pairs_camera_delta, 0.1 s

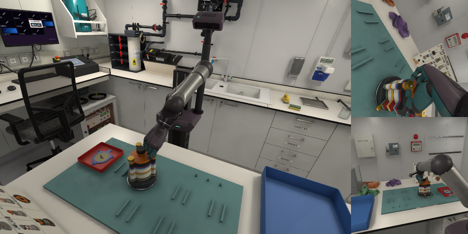R -101 165 732, -38 76 53, -29 44 -85, 9, tips 17 30 106, 18 65 108, 6 45 62, -10 43 56, -22 42 51. Base. Camera 661, 6 -88 -47

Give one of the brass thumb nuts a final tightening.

position x=+0 y=+0 z=+1 rotation rx=-0.8 ry=+10.3 rz=+5.7 grip=-9 thumb thumb_x=+3 thumb_y=+24 thumb_z=-14 index index_x=+6 index_y=-27 index_z=-17 middle middle_x=+0 middle_y=+0 middle_z=+0 ring ring_x=-1 ring_y=+0 ring_z=+0 little little_x=+0 little_y=+0 little_z=+0
